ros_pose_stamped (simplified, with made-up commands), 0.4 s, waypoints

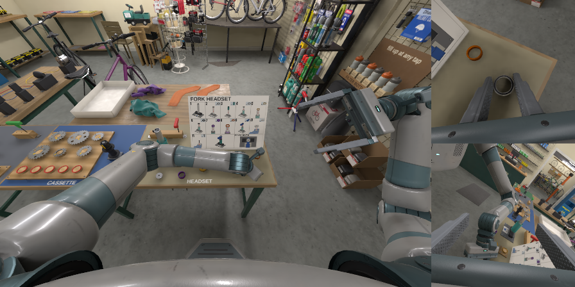R 432 -274 390, -9 96 -27, 89 19 40, 128. L 502 -203 28, 36 -46 -81, -79 -61 0, 40. Base. Head 0 50. Camera 132 -3 676, 64 0 -77, 0 -100 0
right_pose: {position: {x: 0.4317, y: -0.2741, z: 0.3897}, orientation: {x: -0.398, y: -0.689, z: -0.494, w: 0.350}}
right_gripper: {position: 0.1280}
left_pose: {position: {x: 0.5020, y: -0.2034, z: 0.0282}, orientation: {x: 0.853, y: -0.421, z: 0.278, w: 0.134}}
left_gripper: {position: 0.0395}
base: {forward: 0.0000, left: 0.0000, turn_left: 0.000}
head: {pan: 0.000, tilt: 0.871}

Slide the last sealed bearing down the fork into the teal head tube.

right_pose: {position: {x: 0.4317, y: -0.2735, z: 0.3898}, orientation: {x: -0.398, y: -0.690, z: -0.494, w: 0.349}}
left_pose: {position: {x: 0.5162, y: -0.1411, z: 0.0953}, orientation: {x: 0.873, y: -0.379, z: 0.284, w: 0.120}}
left_gripper: {position: 0.0286}
base: {forward: 0.0002, left: 0.0004, turn_left: -0.001}
